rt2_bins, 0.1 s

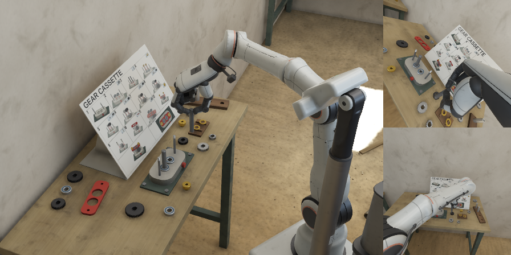R 601 109 142, 2 1 -100, 55 84 2, 1, tips 25 50 154, 26 80 157, 9 64 89, -14 60 80, -31 59 72. Base. Camera -624 947 1246, 65 -44 -62, -57 -82 -1

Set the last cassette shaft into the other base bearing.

0 117 143 128 127 129 128 254 128 128 128 128 128 128 128 128 128 128 128 128 128 128 128 128 128 128
